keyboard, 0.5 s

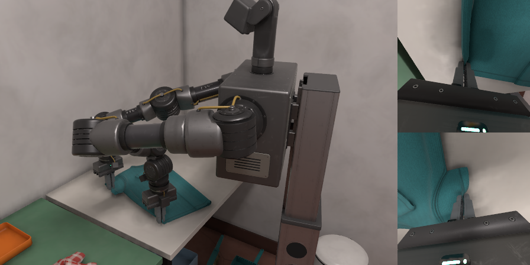R -358 749 1155, 0 100 0, -68 0 -73, 5. L -131 749 947, -1 100 0, 83 0 55, 4. Base. Camera 764, 0 40 92, 100 -1 0

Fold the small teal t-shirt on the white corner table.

R> r7 w1 L> r3 z2
